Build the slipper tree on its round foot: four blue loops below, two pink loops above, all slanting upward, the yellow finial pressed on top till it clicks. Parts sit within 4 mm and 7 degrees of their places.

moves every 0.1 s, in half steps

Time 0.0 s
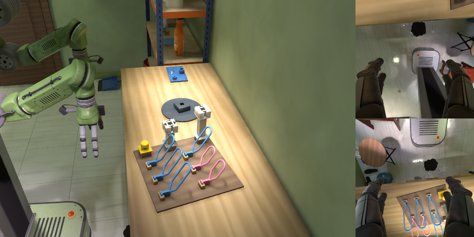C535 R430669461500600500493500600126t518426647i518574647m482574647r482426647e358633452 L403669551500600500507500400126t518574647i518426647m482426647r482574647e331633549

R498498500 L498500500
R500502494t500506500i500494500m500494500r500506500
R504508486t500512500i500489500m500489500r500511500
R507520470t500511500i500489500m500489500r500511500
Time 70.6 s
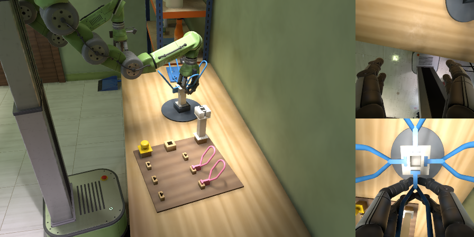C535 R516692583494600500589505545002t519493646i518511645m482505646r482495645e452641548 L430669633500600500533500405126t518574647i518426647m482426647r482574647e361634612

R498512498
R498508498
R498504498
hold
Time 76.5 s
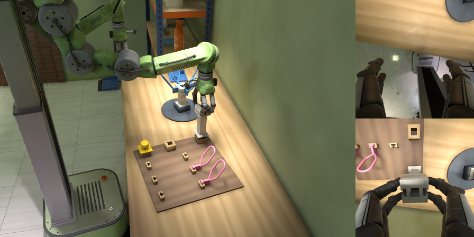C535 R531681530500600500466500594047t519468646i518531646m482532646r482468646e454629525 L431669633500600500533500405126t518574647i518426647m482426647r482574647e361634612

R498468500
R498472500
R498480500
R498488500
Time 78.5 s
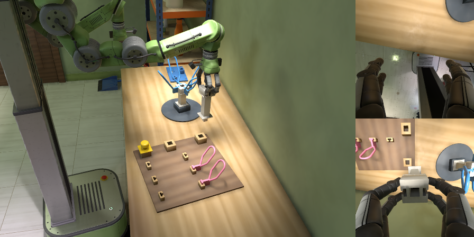C535 R536664544499600499463500593047t519468646i518531646m482532646r482468646e461618530 L431669633500600500533500405126t518574647i518426647m482426647r482574647e361634612

R525430587500496498500
R521428585500496498500
R515426586502494500500
R511428588
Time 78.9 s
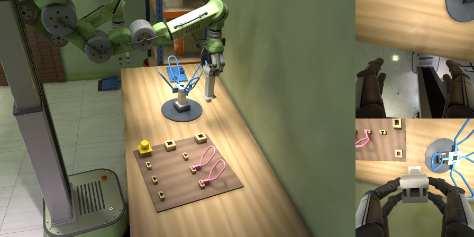C535 R541649563499600500460500592047t519468646i518531646m482532646r482468646e468605540 L431669633500600500533500405126t518574647i518426647m482426647r482574647e361634612

R503428588502496498500
R493430588500496498500
R473438589500496498500
R455450587
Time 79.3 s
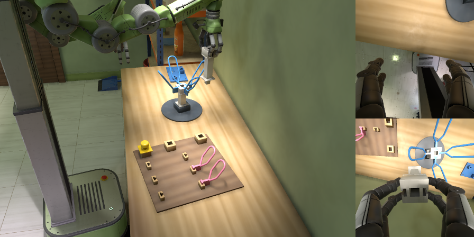C535 R538636582500600499458501591047t519468646i518531646m482532646r482468646e470593550 L431669633500600500533500405126t518574647i518426647m482426647r482574647e361634612

R430474576502496500500
R412498561e447520524
R403526543e436540512
R407542531e436550504
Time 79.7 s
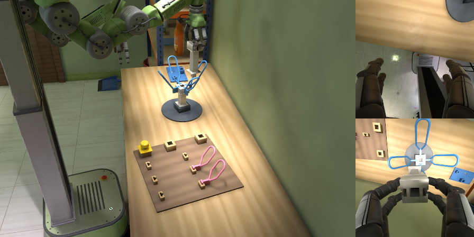C535 R521638594501600500456500590047t519468646i518531646m482532646r482468646e459597556 L430669633500600500533500405126t518574647i518426647m482426647r482574647e361633612

R423550518
R442548510
R468538505
R488526500
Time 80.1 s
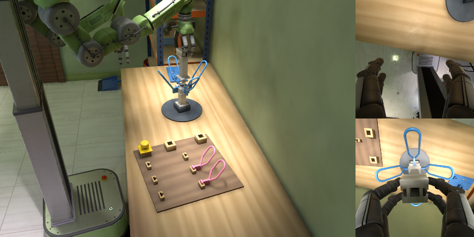C535 R511646597500600500457500590047t519468646i518531646m482532646r482468646e450607555 L430669633500600500533500405126t518574647i518426647m482426647r482574647e361634612

R496518498e498506498
R498514496e498500498
R498506498e498500500
Re500500500
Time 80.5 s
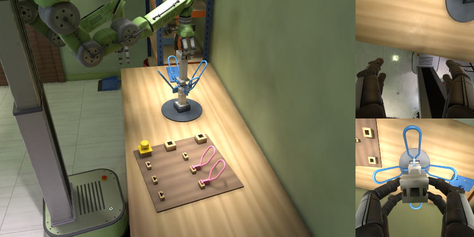C535 R511649597500600500457500590047t519468646i518531646m482532646r482468646e450608555 L431669633500600500533500405126t518574647i518426647m482426647r482574647e361634612

hold
hold
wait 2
R498498496
R498498496
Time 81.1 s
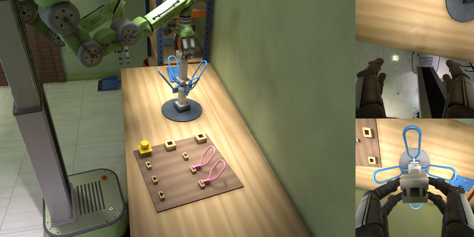C535 R511649597500600500457500590047t519468646i518531646m482532646r482468646e450608555 L431669633500600500533500405126t518574647i518426647m482426647r482574647e361634612

hold
hold
R496500496
R494502494
R496502494
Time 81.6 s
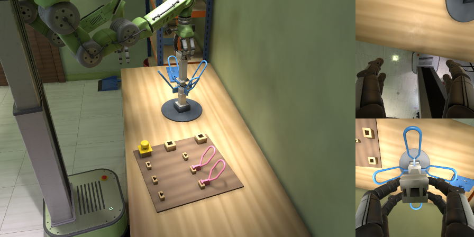C535 R511650596500600500456500590047t519468646i518531646m482532646r482468646e449608554 L431669633500600500533500405126t518574647i518426647m482426647r482574647e361634612

R496502496
R498502498
R498502498
R498502498
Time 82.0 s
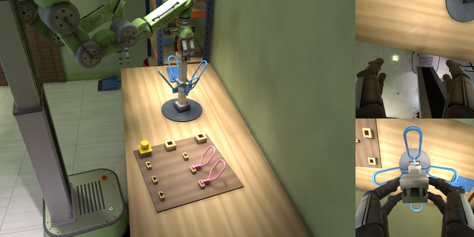C535 R511650596500600500457500590047t519468646i518531646m482532646r482468646e449609554 L430669633500600500533500405126t518574647i518426647m482426647r482574647e361634612

R498504498
R498508498
R498512498
R498516498
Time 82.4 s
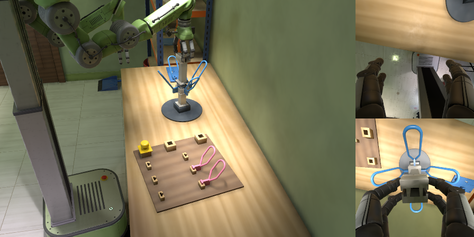C535 R510653596500600500457500590047t519468646i518531646m482532646r482468646e449610554 L430669633500600500533500405126t518574647i518426647m482426647r482574647e361634612

R498518498498502498500
R496518498
R496518498500500500500
R498512498
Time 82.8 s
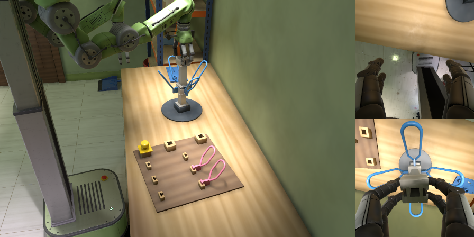C535 R510657596500600499457501590047t519468646i518531646m482532646r482469646e448613554 L430669633500600500533500405126t518574647i518426647m482426647r482574647e361634612

R500508498
R498504498
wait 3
Rt500516496i500477494m500477494r500523494
R498498498t500500501i500499500m500499500r500501500
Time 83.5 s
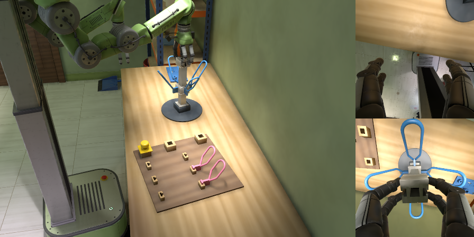C535 R510658596500600500457500590048t519468646i518532646m482532646r482468646e449614554 L430669633500600500533500405126t518574647i518426647m482426647r482574647e361634612

R498494498t500499500i500501500m500501500r500499500
R498488498t500499500i500501500m500501500r500499500
R498478498t500499499i500501500m500501500r500499500
R498470498t500498500i500502500m500502500r500498500
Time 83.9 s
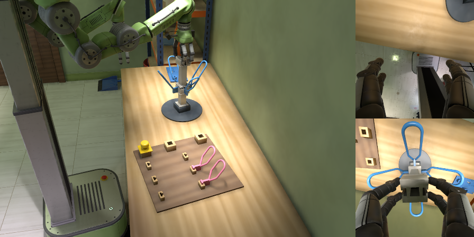C535 R510655596500600500457500590053t519465646i518534646m482535646r482466646e449613554 L431669633500600500533500405126t518574647i518426647m482426647r482574647e361634612

R498460498t500491500i500509500m500509500r500491500
R496456492t500490500i500511500m500511500r500489500
R493460468t500493500m500508500r500492500
R490472438500502500500t500504500i500496500m500496500r500504500
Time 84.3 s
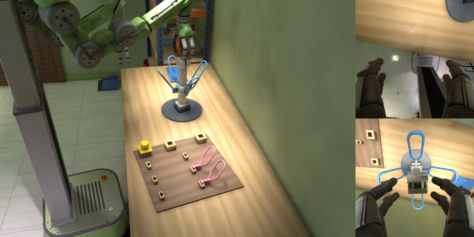C535 R510647592500600500457500590072t519456646i518544646m482544646r482456646e448608553 L430669633500600500533500405126t518574647i518426647m482426647r482574647e361634612

R487486410t500512500i500488500m500488500r500512500
R489498392498502502500t500512500i500488500m500488500r500512500
R495516384498502502500t500511500i500488500m500488500r500512500
R501530388498502502500t500507499i500489498m500489498r500511498
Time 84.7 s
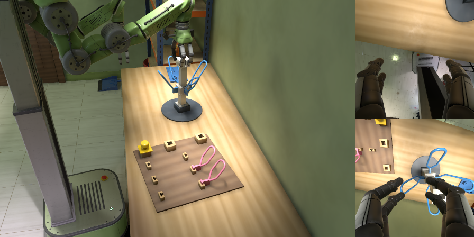C535 R508648570500600500459500591044t519470646i518530646m482530646r482470646e442609541 L430669633500600500533500405126t518574647i518426647m482426647r482574647e361633612

R505544394498502502500t500501500i500499500m500499500r500501500
R509552402498502502500t500501500i500498500m500498500r500502500
R511558410498502502500t500511497i500485496m500485496r500516496
R513562414t500501501i500499501m500499501r500501501
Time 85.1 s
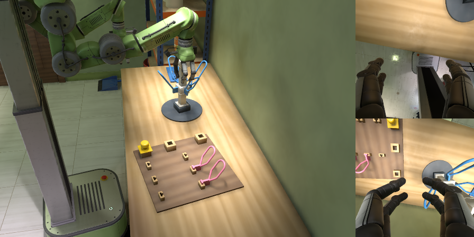C535 R511659551499600500460500592027t519477645i518520644m482520644r482480644e440616532 L431669633500600500533500405126t518574647i518426647m482426647r482574647e361634612

R512566416498502500500t500504500i500494499m500494499r500505499
R511568414t500495502i500508502m500508502r500492502
R511570412500502500500m500505501
R511570412500502500500e501532470
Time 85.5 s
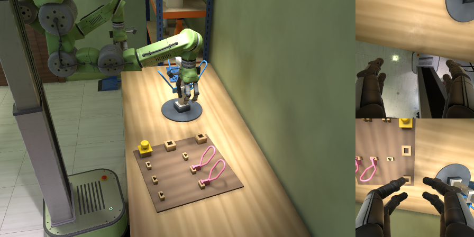C535 R513674532498600500461499592036t519474647i518526646m482526646r482475646e439625526 L430669633500600500533500405126t518574647i518426647m482426647r482574647e361634612

R509572414498504500500e501528472
R509570412e503532472 Le502498500
R507570410
R507568410500502498500
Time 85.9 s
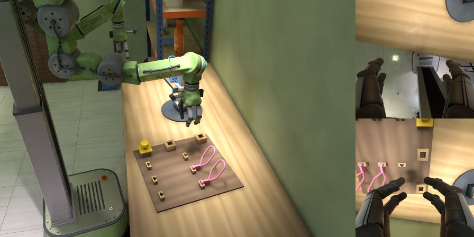C535 R516689514498600499462500593038t519473647i518527646m482526646r482474646e440631519 L431669633500600500533500405126t518574647i518426647m482426647r482574647e361633612

R505566410
R505566410498502498500
R503566408498502500500
R501564410498504500500
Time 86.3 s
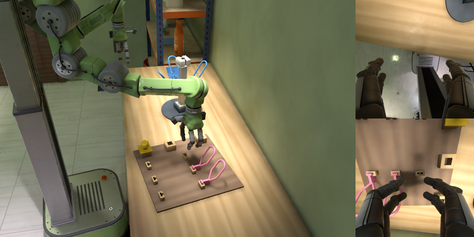C535 R517703495497600500464499593038t519473647i518527646m482527646r482474646e443636512 L431669633500600500533500405126t518574647i518426647m482426647r482574647e361633612

R501560414
R502554424
R502540446500502498500
R503526468
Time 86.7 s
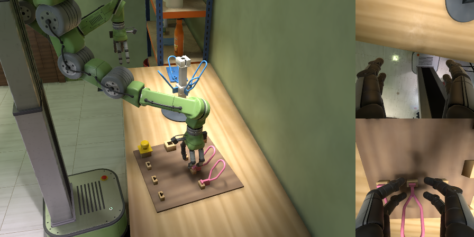C535 R518714481497600500466499594038t519473647i518527646m482527646r482474646e447637505 L431669632500600500533500405126t518574647i518426647m482426647r482574647e361633612

R502512486
R498502498498500498500
hold
R498496502
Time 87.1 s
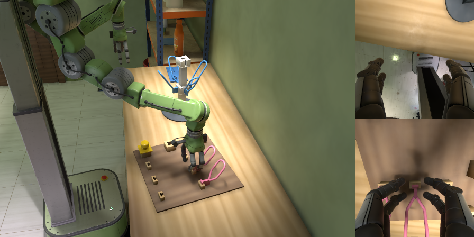C535 R518715480498600499466500594038t519473647i518527646m482527646r482474646e447638505 L431669633500600500533500405126t518574647i518426647m482426647r482574647e361633612

hold
hold
R498498502
hold
hold
R498498502
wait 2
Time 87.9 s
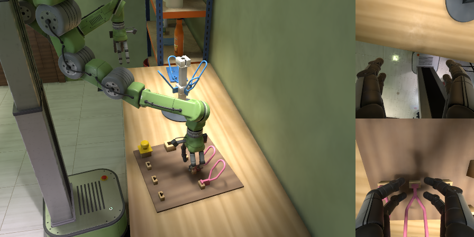C535 R518715480498600499466500594038t519473647i518527646m482527646r482474646e447638505 L431669633500600500533500405126t518574647i518426647m482426647r482574647e361633612

R502502504
R508506506498500500500
R516510508
R522514509
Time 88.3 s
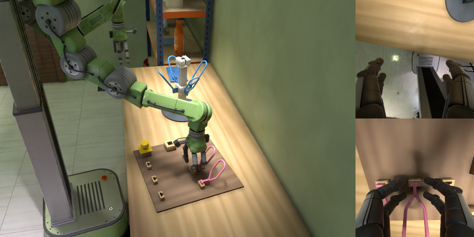C535 R520717481497600498466500594038t519473647i518527646m482527646r482474646e450637505 L431669633500600500533500405126t518574647i518426647m482426647r482574647e361633612

R526516511
R526516513t500503500i500498500m500498500r500502500
R524512511t500505500i500496500m500495500r500504500
R520510509t500507500i500493500m500493500r500507500
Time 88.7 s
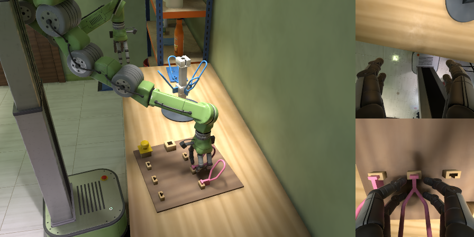C535 R526720483497600498466500594032t519477647i518525646m482524646r482476646e456635504 L431669633500600500533500405126t518574647i518426647m482426647r482574647e361633612

R514508506i500491500m500496500r500504500e524482497
R508508506t500505500i500496500m500495500r500504500e518484497
Rt500504500i500496500m500496500r500504500e510492500
R498502502i500497500m500496500r500504500
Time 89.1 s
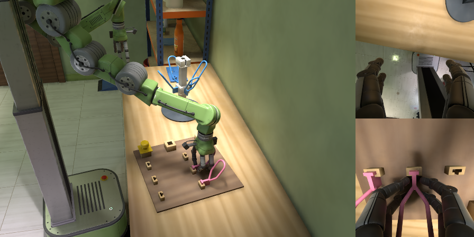C535 R528722484497600498466501594019t519483647i518518646m482518646r482481646e460632504 L431669633500600500533500405126t518574647i518426647m482426647r482574647e361633612

Rt500502499i500497499m500497499r500503499
Rt500508497i500489496m500489496r500511496
Rt500504500i500497500m500496500r500504500
hold
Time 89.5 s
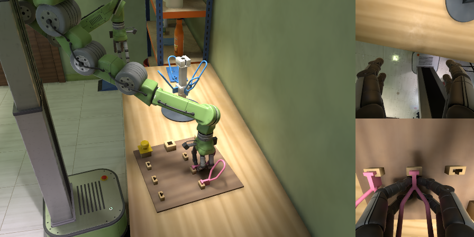C535 R528722484497600498466501594008t519488645i518512645m482511645r482488645e460632504 L431669633500600500533500405126t518574647i518426647m482426647r482574647e361633612

Rt500496501i500500502m500500502r500500502
Rt500497501i500498501m500497501r500502501
Ri500497501r500504501
Ri500496500m500495500r500504500
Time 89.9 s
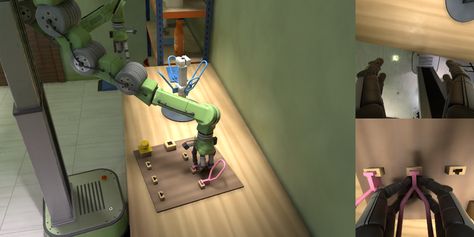C535 R528722484497600498466501594010t519485647i518511647m482510647r482489647e460632504 L431669633500600500533500405126t518574647i518426647m482426647r482574647e361633612

Ri500495500m500495500r500505500
Ri500499500m500495500r500505500
Rt500506498i500491497m500493497r500508497
Rt500518492i500476487m500478487r500523487
